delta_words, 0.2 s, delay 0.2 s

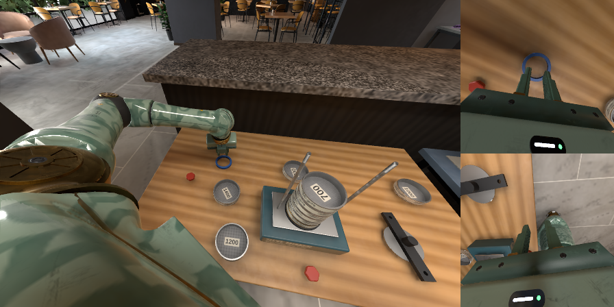R 454 405 -55, 1 100 0, 1 0 -100, 30. L -34 497 453, 0 97 26, 100 -1 5, 24. Base. Camera 575, 0 74 67, 100 0 0

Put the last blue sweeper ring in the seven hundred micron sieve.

R right 0 L right 1 down 23 away 1 B500500500
